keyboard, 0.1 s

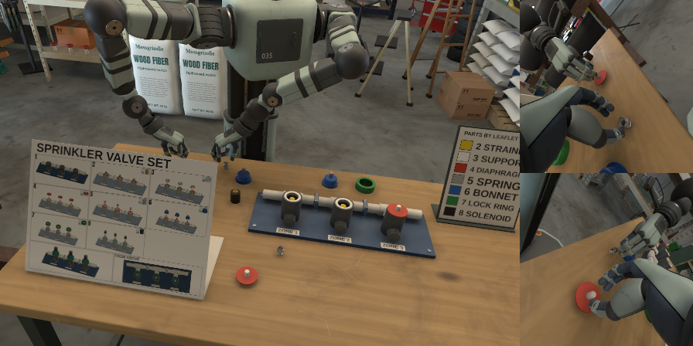R -240 664 998, 1 100 1, 100 -1 -3, 26, tips 13 20 104, 19 59 105, 5 59 105, -8 34 56. L -81 665 1001, -1 100 1, 99 0 11, 29, tips 12 -18 104, 20 -60 105, 6 -60 105, -9 -34 55. Base. Camera 707, 3 58 81, 100 -4 0

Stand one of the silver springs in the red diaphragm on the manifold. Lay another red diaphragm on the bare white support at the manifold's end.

R> f5 x8 thumb 0 1 0 index 0 -1 0 middle 0 -2 0 L> f5 x10 thumb 0 -2 0 index 0 2 0 middle 0 1 0
